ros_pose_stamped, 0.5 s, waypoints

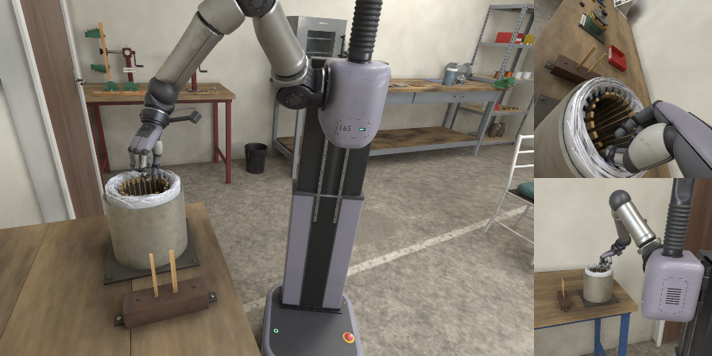R 302 -483 184, 0 0 -100, 98 -22 0, 6, tips 12 27 104, 13 53 105, 6 37 62, -8 34 55. Base. Camera 925 -188 498, -90 -4 -43, -7 100 6
pose: {position: {x: 0.3021, y: -0.4829, z: 0.1838}, orientation: {x: 0.780, y: 0.626, z: -0.001, w: 0.002}}
gripper: {position: 0.0058}
thumb: {thumb_x: 0.0123, thumb_y: 0.0267, thumb_z: 0.1039}
index: {index_x: 0.0130, index_y: 0.0535, index_z: 0.1051}
middle: {middle_x: 0.0055, middle_y: 0.0368, middle_z: 0.0623}
ring: {ring_x: -0.0082, ring_y: 0.0337, ring_z: 0.0555}
base: {forward: 0.0000, left: 0.0000, turn_left: 0.000}

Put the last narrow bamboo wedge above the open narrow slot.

pose: {position: {x: 0.3483, y: -0.4650, z: 0.2244}, orientation: {x: 0.737, y: 0.676, z: 0.008, w: 0.006}}
gripper: {position: 0.0135}
thumb: {thumb_x: 0.0134, thumb_y: 0.0201, thumb_z: 0.1050}
index: {index_x: 0.0122, index_y: 0.0559, index_z: 0.1051}
middle: {middle_x: 0.0055, middle_y: 0.0367, middle_z: 0.0615}
ring: {ring_x: -0.0082, ring_y: 0.0337, ring_z: 0.0556}
base: {forward: 0.0001, left: 0.0000, turn_left: 0.000}
